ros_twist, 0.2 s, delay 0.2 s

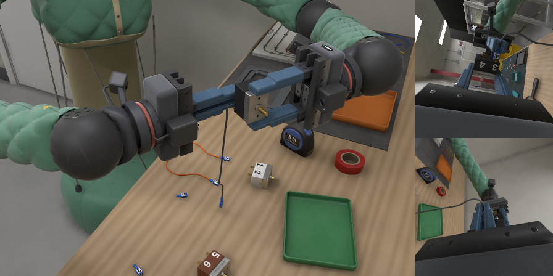R 958 95 302, -20 98 -1, 1 1 100, 4. L 1011 114 317, 19 -98 0, 1 0 -100, 44. Camera 1431 -105 643, -73 26 -63, 33 94 0

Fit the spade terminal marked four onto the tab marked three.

right_twist: {linear: {x: -0.034, y: -0.004, z: -0.002}, angular: {x: 0.00, y: 0.00, z: 0.00}}
right_gripper: {position: 0.000}
left_twist: {linear: {x: 0.000, y: 0.000, z: 0.000}, angular: {x: 0.00, y: 0.00, z: 0.00}}
left_gripper: {position: 0.034}
